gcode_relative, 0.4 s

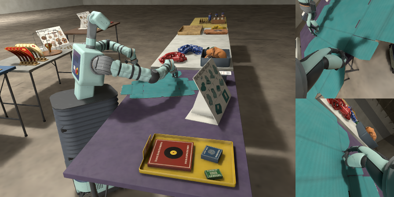R 706 -63 1, 8 5 -100, 87 48 9, 0, tips 27 66 80, 24 92 101, 4 34 54. L 459 143 24, -22 21 -95, -69 65 31, 0, tips 27 -66 79, 24 -92 102, 5 -34 53. Base. Camera -257 -1576 698, 38 82 -43, 89 -45 -6

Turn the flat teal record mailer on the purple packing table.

T1 G91 G1 X4.8 Y-27.3 Z-0.4 A-0.1 B-0.1 C0.9 S0.0
T2 G91 G1 X31.6 Y17.8 Z-3.9 A-2.1 B-2.1 C0.7 S0.0
